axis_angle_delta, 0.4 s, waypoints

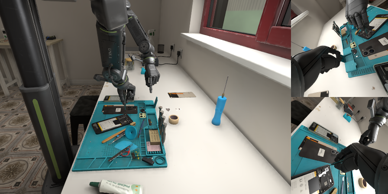R 276 -225 830, -1 -3 -100, 57 82 -3, 3, tips 12 32 104, 20 47 106, 5 48 105, -8 34 52, -18 34 47. L 421 -120 842, -6 0 -100, -13 99 1, 0, tips 28 -65 79, 24 -89 104, 5 -33 54, -8 -32 49, -18 -31 46. Base. Camera 189 -866 1180, 25 86 -45, 96 -26 2

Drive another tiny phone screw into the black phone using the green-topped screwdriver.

right position: 0.1 -0.2 -0.1; rotation: -0.01 0.00 1.00 49.6; gripper: 0.0; thumb: 0.1 0.4 -0.1; index: 0.0 -0.2 0.0; middle: 0.0 -0.1 0.0; ring: 0.0 0.0 0.0; little: 0.0 0.0 0.0
left position: 0.0 0.0 0.0; rotation: -0.94 0.33 0.06 0.1; thumb: 0.0 0.0 0.0; index: 0.0 -0.3 -0.2; middle: 0.0 0.0 0.0; ring: 0.0 0.0 0.0; little: 0.0 0.0 0.0
base: 0.0 0.0 0.0
